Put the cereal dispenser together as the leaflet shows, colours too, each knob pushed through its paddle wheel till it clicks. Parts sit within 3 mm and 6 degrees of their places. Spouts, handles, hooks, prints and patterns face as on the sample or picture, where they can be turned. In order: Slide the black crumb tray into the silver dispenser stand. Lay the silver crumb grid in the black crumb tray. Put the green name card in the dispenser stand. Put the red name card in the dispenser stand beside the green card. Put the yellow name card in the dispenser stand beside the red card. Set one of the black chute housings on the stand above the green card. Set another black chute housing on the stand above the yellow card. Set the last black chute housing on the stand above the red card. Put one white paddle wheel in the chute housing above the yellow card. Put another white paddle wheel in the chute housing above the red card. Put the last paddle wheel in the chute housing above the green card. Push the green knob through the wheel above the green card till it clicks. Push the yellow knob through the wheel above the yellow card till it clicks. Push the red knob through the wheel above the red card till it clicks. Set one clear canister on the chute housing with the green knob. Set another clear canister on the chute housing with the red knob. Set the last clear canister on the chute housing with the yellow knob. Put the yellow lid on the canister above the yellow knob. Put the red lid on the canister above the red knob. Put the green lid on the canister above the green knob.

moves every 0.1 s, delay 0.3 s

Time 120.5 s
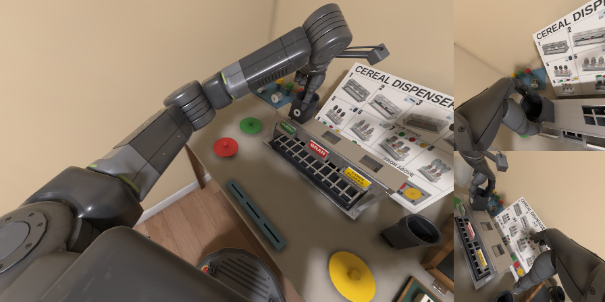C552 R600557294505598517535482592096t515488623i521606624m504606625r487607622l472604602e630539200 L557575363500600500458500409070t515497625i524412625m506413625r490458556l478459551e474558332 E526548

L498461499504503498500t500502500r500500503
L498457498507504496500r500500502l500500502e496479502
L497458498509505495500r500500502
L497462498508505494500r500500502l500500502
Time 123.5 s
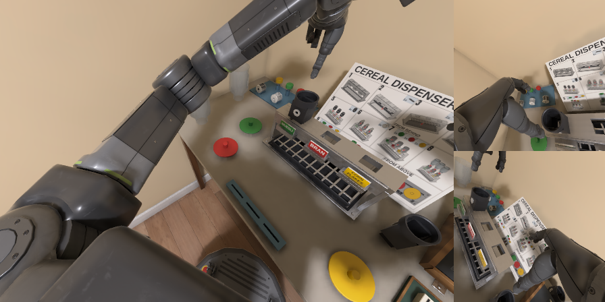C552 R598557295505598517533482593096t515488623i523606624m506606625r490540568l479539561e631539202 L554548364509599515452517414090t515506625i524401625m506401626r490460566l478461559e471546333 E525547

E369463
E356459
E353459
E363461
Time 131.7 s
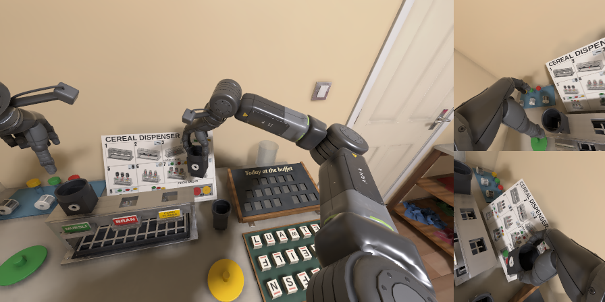C532 R473573362500600500419500559060t516510625i524584626m506586625r490542556l478542551e568547340 L398555329490599514561517422090t515506625i524401625m506401626r490460566l478461559e394553240 E458529

R469501465500481500500e476497506
R477504473500486500500 L500499498
R488508485500493500500
R496508494
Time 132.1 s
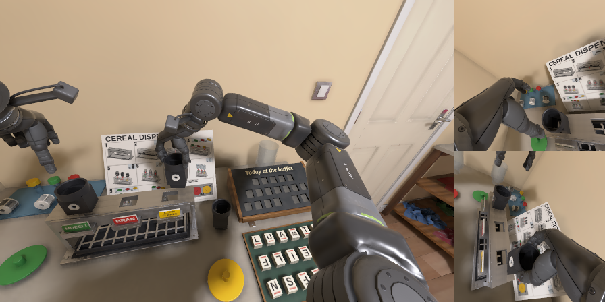C532 R460572347500600500406500534060t516510625i524584626m506586625r490542556l478542551e558546343 L398555329490599514561517422090t515506625i524401625m506401626r490460566l478461559e394553240 E458529

R500504499
R501500499
R500499499500500501500
hold
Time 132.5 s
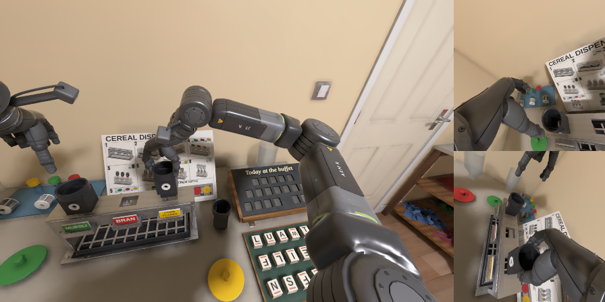C532 R457576343501600500404500528060t516510625i524584626m506586625r490542556l478542551e555547344 L398555329490599514561517422090t515506625i524401625m506401626r490460566l478461559e394553240 E458529

hold
hold
hold
R501499497500498499500
R502500495499497499500
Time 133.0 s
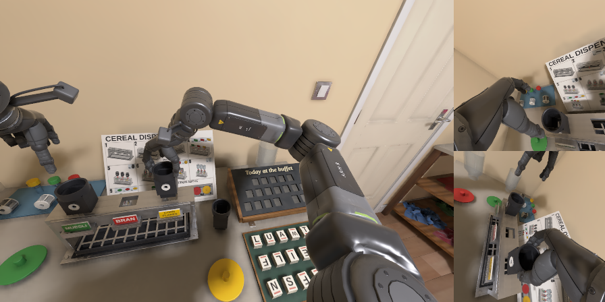C532 R457576344500600500404500528060t516510625i524584626m506586625r490542556l478542551e556547344 L398555329490599514561517422090t515506625i524401625m506401626r490460566l478461559e394553240 E458529

R502502496
R501503498
R500504498
R500504498
R500506498
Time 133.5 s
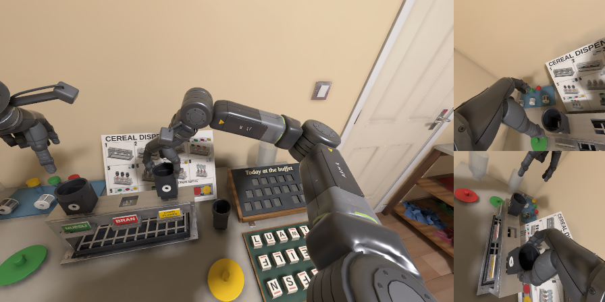C532 R457577343501600499403501526060t516510625i524584626m506586625r490542556l478542551e556547344 L398555329490599514561517422090t515506625i524401625m506401626r490460566l478461559e394553240 E458529

R500508498
R500509498
R500508499
R500505499
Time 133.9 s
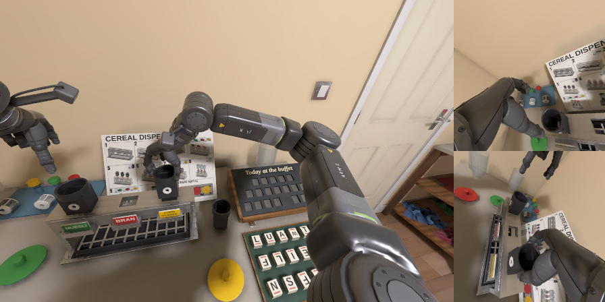C532 R457579343501600499403501526060t516510625i524584626m506586625r490542556l478542551e557549344 L398555329490599514561517422090t515506625i524401625m506401626r490460566l478461559e394553240 E458529

hold
hold
hold
R500499499t501519498i499490500m500490499
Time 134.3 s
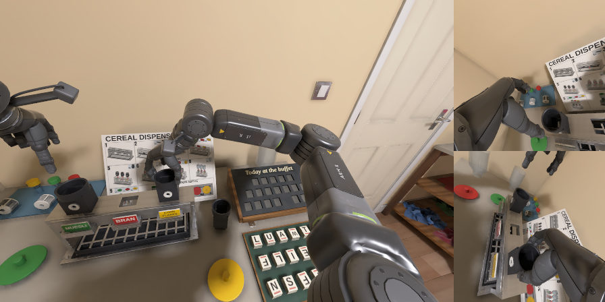C532 R457583343501600499403501526060t515510625i524584626m506586625r490542556l478542551e557550344 L398555329490599514561517422090t515506625i524401625m506401626r490460566l478461559e394553240 E458529

R500500499t499500500i500499500m500499500
Rt500499500i500501500m500501500
Rt500499500i500502500m500502500
R500499498t500499500i500502500m500502500
R500498498t500498500i500503500m500503500
R500494498t500491500i500508500m500508500r500500503l501498502
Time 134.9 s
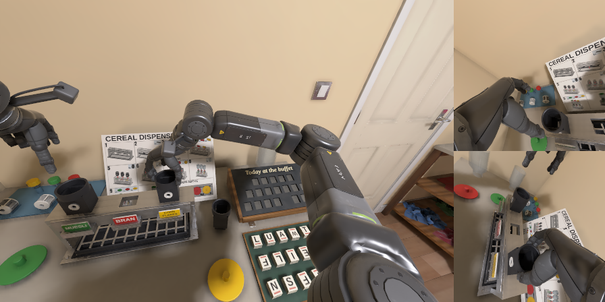C532 R457583343501600499403501526064t515507625i524585626m506588625r490542556l478542551e557550344 L398555329490599514561517422090t515506625i524401625m506401626r490460566l478461559e394553240 E458529

R500488499t500488500i500513500m500512500r500499504l500499503
R500478499501500500500i500510500r501497505l500498506
R500470498501501501500i500503500m500504500r500499505l500500504
R500462498502505504500m500499500r500500504
R501458497504509507500r500501503l501500502
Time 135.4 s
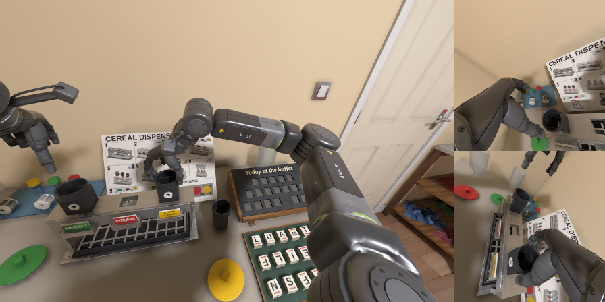C532 R457580343501600499403501526087t515497625i524598626m506598626r490541559l478540554e557548344 L398555329490599514561517422090t515506625i524401625m506401626r490460566l478461559e394553240 E458529

R501458497505511509500r500500502
R501462497505511509500r500500502e505486496
R501472498504508507500l500499501
R501482499502505504500r500500501
